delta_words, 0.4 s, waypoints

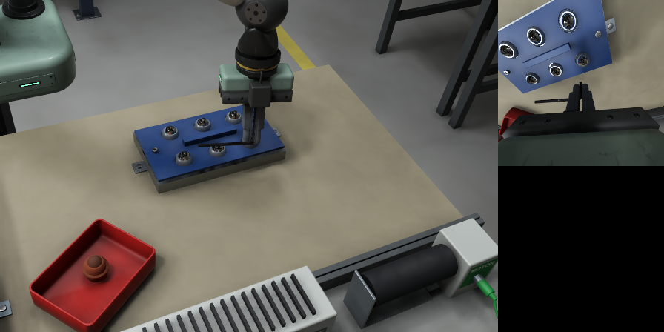R 67 666 722, 3 98 -19, 99 0 17, 4. Camera 751, 7 71 70, 100 -9 0

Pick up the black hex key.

R left 43 up 1 near 7 tipnear 10 ccw 29 tipright 4 close 4
